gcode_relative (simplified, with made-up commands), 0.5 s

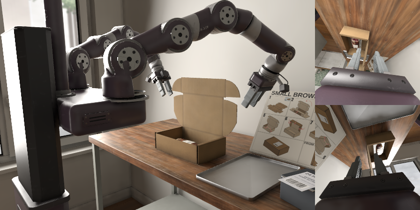R 577 -249 240, -3 53 -85, -100 0 4, 38. L 580 243 241, -4 -53 -85, 100 -1 -4, 38. Base. Camera -330 -828 411, 61 78 -16, 78 -62 -3

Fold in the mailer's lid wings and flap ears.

T1 G91 G1 X4.5 Y36.0 Z-4.9 A0.3 B-1.0 C-1.0 S38.3
T2 G91 G1 X3.0 Y-39.8 Z-7.9 A0.3 B-1.0 C0.0 S38.4
